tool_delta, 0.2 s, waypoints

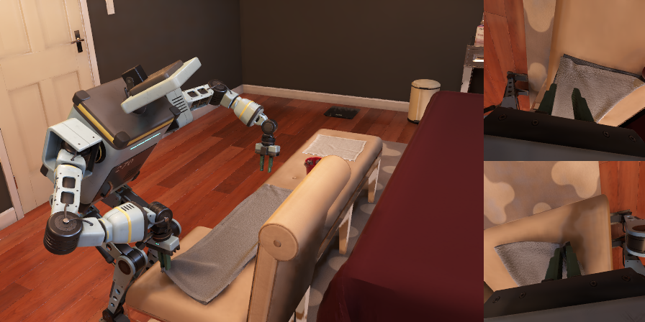R -302 988 1294, 0 100 2, -86 -1 51, 9. L 80 972 1997, -12 96 -24, 88 -1 -47, 30. Camera 1546, -2 42 91, 100 4 0

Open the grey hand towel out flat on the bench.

R488500483498497496495 L500500500
